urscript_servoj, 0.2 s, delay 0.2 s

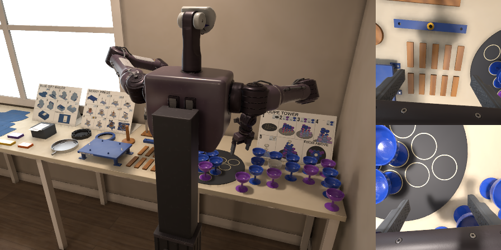R joints 87 41 -116 101 -51 -10 -83, 475 -139 124, 14 16 -98, 77 -64 0, 96. L joints 115 50 -130 86 -70 17 123, 531 355 265, 0 0 -100, 0 -100 0, 110. Torso joints 916. Base. Camera -888 -314 877, 86 30 -41, 33 -94 -1
servoj([1.5118, 0.7121, -2.0213, 1.7615, -0.8831, -0.1683, -1.4505]) # right
rq_move(31) # right
servoj([2.0093, 0.8644, -2.2747, 1.4934, -1.2290, 0.3038, 2.1534]) # left
rq_move(0) # left
set_torso([0.916])
set_base([0.000, 0.000, 0.0000])

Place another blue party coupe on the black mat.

servoj([1.5607, 0.9116, -2.0984, 1.7598, -0.8311, -0.0938, -1.6444]) # right
servoj([2.0114, 0.8634, -2.2744, 1.4928, -1.2316, 0.3051, 2.1528]) # left
set_torso([0.915])
set_base([0.000, 0.000, -0.0001])
